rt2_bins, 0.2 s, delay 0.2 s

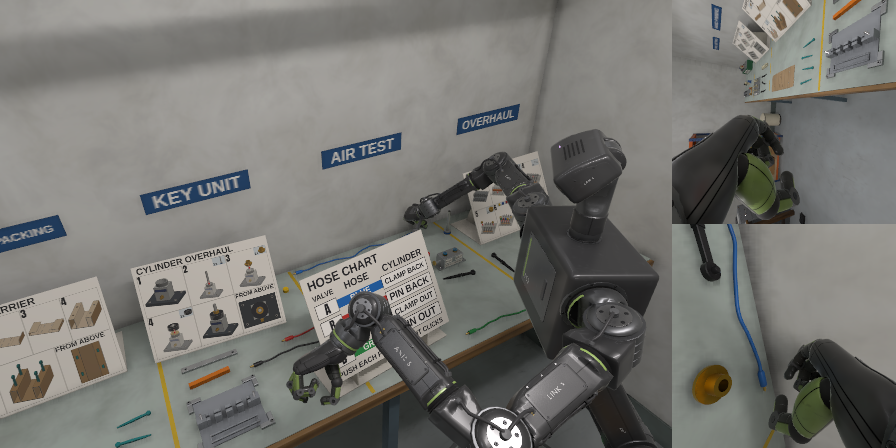R 284 -761 59, -35 -47 -81, 81 -59 0, 12, tips 17 28 106, 17 66 108, 6 44 74, -10 40 66, -22 39 60. L 597 290 305, 4 55 -83, -99 13 4, 12, tips 17 -28 106, 17 -66 107, 6 -44 74, -10 -40 66, -21 -39 60. Base. Camera 486 830 1055, 8 -85 -52, -100 -6 -5

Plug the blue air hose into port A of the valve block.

0 127 128 128 128 128 128 224 128 128 128 128 128 128 128 128 128 128 128 128 128 128 128 128 128 128 128 128 128 222 128 128 128 128 128 128 128 128 128 128 128 128 128 128 128 128 128 128
